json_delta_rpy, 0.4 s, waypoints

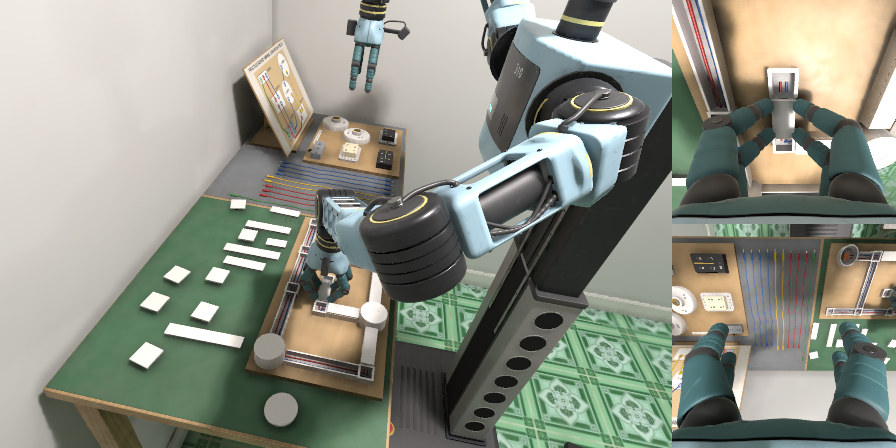R 392 -265 360, 0 0 -100, 0 100 0, 112, tips 19 -66 131, 19 66 131, -19 66 131, -19 -66 131. L 385 152 34, 0 0 -100, -100 3 0, 18, tips 19 16 130, 19 -18 130, -19 -17 130, -19 17 130. Base. Camera 340 716 658, 6 -79 -62, -98 -15 10

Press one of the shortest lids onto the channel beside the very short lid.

{"right": {"position": {"x": -1.6, "y": 0.1, "z": 0.5}}, "left": {"position": {"x": 0.0, "y": 0.0, "z": 1.6}, "rotation": {"roll": -0.1, "pitch": 0.0, "yaw": 0.1}, "grip": 0.12, "thumb": {"thumb_x": 0.0, "thumb_y": 1.1, "thumb_z": 0.0}, "index": {"index_x": 0.0, "index_y": -1.1, "index_z": 0.1}, "middle": {"middle_x": 0.0, "middle_y": -1.1, "middle_z": 0.1}, "ring": {"ring_x": 0.0, "ring_y": 1.1, "ring_z": 0.1}}, "base": {"forward": -0.1, "left": 0.1, "turn_left": 0.0}}
